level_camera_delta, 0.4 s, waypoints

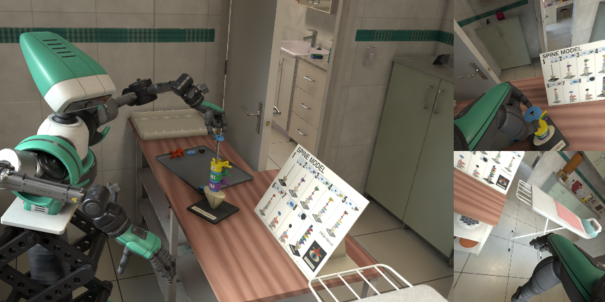R -140 731 889, 0 100 0, 100 0 2, 96, tips 15 -12 123, 21 106 124, 4 106 125, -13 107 122, -28 104 102. L 15 641 1543, 22 93 -29, -79 0 -62, 15, tips 16 -26 125, 15 -69 126, 7 -44 67, -10 -41 60, -22 -40 54. Base. Camera 958, 3 41 91, 100 -7 0

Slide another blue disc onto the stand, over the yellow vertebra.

R500500500 L501511500500500500486t501494499i501506499m500500500r500500500l500500500 B500500500
